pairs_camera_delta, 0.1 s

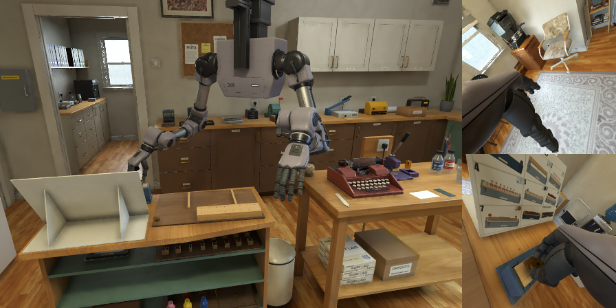R -441 120 1334, 2 95 30, -77 20 -60, 19, tips 14 29 124, 22 61 125, 5 63 124, -12 42 57, -28 39 52. L 169 104 842, 0 95 30, 49 -26 83, 96, tips 15 12 123, 26 -105 124, 5 -106 125, -16 -106 122, -40 -102 103. Base. Camera 1478, -1 -95 -30

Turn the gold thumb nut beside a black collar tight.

R: position x=-1 y=+0 z=+0 rotation rx=+0.5 ry=+24.3 rz=+8.7 grip=-15 thumb thumb_x=+3 thumb_y=+24 thumb_z=-9 index index_x=-1 index_y=-14 index_z=-5 middle middle_x=+0 middle_y=-13 middle_z=-6 ring ring_x=+0 ring_y=+1 ring_z=-1 little little_x=+0 little_y=+1 little_z=-1 | L: position x=+0 y=+0 z=+0 thumb thumb_x=+0 thumb_y=+0 thumb_z=+0 | base forward=+0 left=+0 turn_left=+0.0
